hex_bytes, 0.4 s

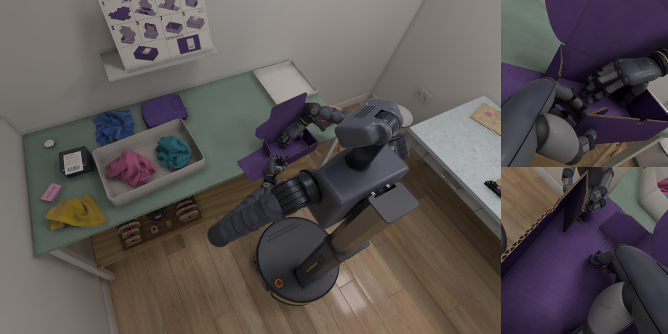R 297 1187 896, -2 100 0, -83 -2 -55, 96, tips 16 -11 122, 21 105 124, 4 110 125, -13 107 122, -28 104 102. L 242 1153 751, 79 35 51, 54 0 -84, 15, tips 16 -37 121, 21 -64 124, 4 -69 124, -13 -68 122, -27 -70 110. Base. Camera 2001, 5 85 53, 100 -6 0

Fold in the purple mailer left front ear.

80080080080080080015880080080080080080080B7DF8058008008008008008007A1818718800800800E1C7F48308067FE7E08058007F87FB8007FB8008007FC801800800800
